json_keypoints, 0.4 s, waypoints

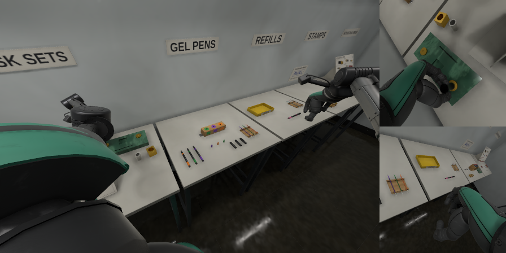R 727 -93 268, 0 -1 -100, 100 9 0, 26, tips 16 19 107, 16 76 108, 6 43 75, -10 40 66, -22 39 60. L 214 756 96, -26 22 -94, -71 61 34, 16, tips 16 -26 125, 24 -56 125, 6 -58 126, -10 -43 56, -22 -42 51. Base. Head 35 38. Camera 83 49 580, 63 46 -63, 57 -82 -2
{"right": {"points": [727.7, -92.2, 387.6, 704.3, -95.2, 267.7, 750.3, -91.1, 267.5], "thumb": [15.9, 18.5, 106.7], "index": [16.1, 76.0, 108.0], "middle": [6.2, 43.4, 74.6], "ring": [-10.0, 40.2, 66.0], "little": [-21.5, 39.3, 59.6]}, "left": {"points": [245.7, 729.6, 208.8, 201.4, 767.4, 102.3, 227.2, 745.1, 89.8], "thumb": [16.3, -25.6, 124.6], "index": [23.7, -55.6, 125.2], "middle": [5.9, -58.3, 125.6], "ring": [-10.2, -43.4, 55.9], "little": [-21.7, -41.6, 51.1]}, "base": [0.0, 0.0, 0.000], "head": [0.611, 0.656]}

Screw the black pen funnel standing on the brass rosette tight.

{"right": {"points": [728.2, -91.5, 387.3, 704.4, -94.6, 267.4, 751.0, -90.4, 267.2], "thumb": [16.0, 18.4, 106.8], "index": [15.8, 76.1, 108.0], "middle": [6.2, 43.1, 74.1], "ring": [-10.1, 40.3, 65.6], "little": [-21.3, 39.3, 59.7]}, "left": {"points": [244.9, 728.8, 207.8, 201.0, 770.4, 102.2, 227.8, 744.1, 88.3], "thumb": [15.8, -23.3, 124.8], "index": [23.6, -57.0, 125.3], "middle": [5.9, -60.9, 125.6], "ring": [-10.2, -43.0, 55.8], "little": [-21.0, -40.8, 51.9]}, "base": [0.0, 0.1, 0.000], "head": [0.611, 0.655]}
